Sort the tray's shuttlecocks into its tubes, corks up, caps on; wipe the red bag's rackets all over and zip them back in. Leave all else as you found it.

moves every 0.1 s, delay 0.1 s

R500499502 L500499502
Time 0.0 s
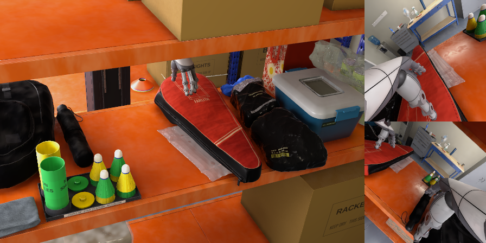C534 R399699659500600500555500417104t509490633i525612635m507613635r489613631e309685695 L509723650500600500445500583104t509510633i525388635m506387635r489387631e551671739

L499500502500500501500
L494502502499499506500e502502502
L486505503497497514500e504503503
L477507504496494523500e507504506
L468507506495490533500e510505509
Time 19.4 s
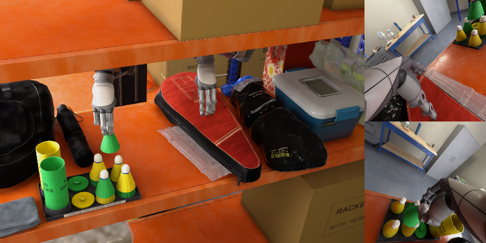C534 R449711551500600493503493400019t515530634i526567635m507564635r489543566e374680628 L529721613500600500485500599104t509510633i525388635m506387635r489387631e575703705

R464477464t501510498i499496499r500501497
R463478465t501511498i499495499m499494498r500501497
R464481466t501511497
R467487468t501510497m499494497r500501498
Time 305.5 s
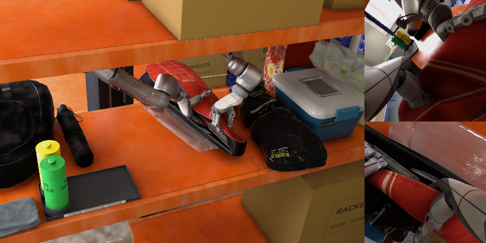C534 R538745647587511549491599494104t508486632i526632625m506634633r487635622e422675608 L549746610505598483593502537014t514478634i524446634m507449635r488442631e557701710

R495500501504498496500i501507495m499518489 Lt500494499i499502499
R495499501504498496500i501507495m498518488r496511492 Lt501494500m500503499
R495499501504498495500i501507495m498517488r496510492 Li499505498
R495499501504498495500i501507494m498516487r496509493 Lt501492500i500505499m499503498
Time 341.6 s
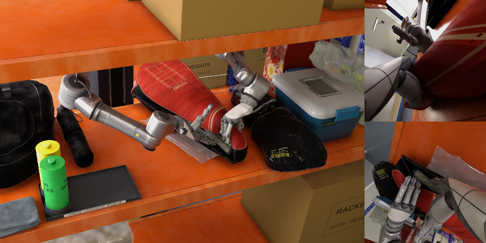C534 R541736607581472551523596516104t508486632i528652609m504662615r481656606e412711609 L558753600502595470583515554025t513482634i524440633m506441639r489427632e557706711

Lt503468493m500516492
Rm501502498 Lt503468492
Lt503468493
L500492503t503469493r499506498
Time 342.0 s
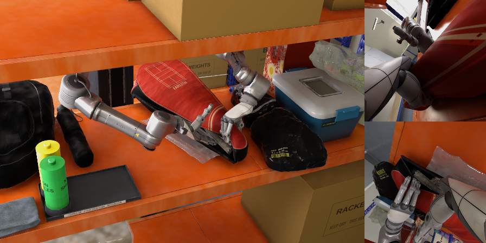C534 R541736607582472551523596516104t508486632i528652609m504661616r481656606e412710609 L558752600503595470583515554025t513482634i524440633m510441639r489427632e557706711

Ri499498503r499501498 Lt503469493i499507498
Ri500505495m501501498r500501499 Lt503470493m496515492
Lt503470493
Ri501503496r500503496 Lt503471494i499507498
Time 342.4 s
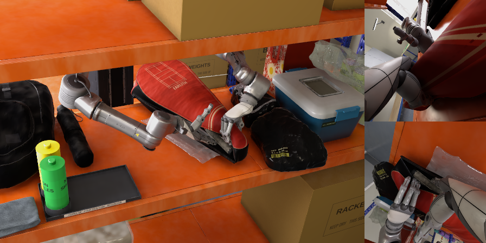C534 R541736607582472551523596516104t508486632i528653607m504660616r481655607e412710609 L558752600503595470583515554026t513482634i524440634m509441639r489427632e557706711

Rr500501499 Lt503471494
Ri501501498 Lt503472494
Ri502503496r500499501 Lt503472494
Lt503472494i499507497
Lt503472494
Ri500503497 Lt503472494
Lt503469493i499508497
Ri500503497 Lt503467492i499509497m497516491
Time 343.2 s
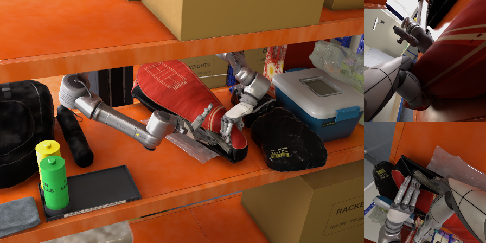C534 R541736607581472551523596516104t508486632i529653607m504661615r481655607e412710609 L558752600503595470583515554026t513482634i524439633m508441639r489427632e557706711

Ri501503496 Lt503467492
Ri501504496 Lt503467492
Lt504465492i499510497m501516492
Lt504464490i499510496m501517491r500507498
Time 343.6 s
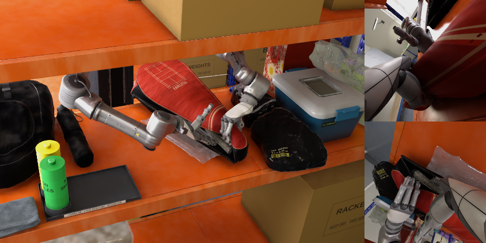C534 R541736607581472551523596516104t508486632i529654606m504661615r481655607e412710609 L558752600503595470583515554025t513482634i524440633m504441639r489427632e557705711

R498506500499499500500 Lt504463490
R501506502497498504500 Lt504466491i499509497m500517491
R504506503495497506500 Lt504467492m504515492
R505506504494496506500 Lt503467492
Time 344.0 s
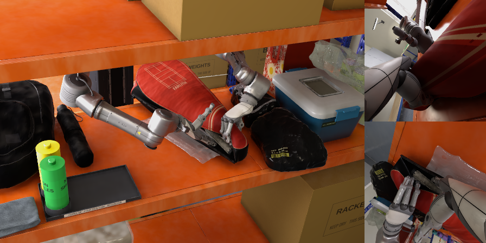C534 R542736608582477553518597513104t508486632i529655605m505660616r481655607e414708609 L558752600502595470583515554024t513481634i524441633m505442639r489428632e557705711

R504507505495496505500 Lt503469493i498507498
R504507505e511498501 Lt503472494i499505498m496514493
R503507505500499499500i500499501e509505501 Lt503475495i499504499r499505498
R503507506i499498502 Lt502477496i500503499m497513494
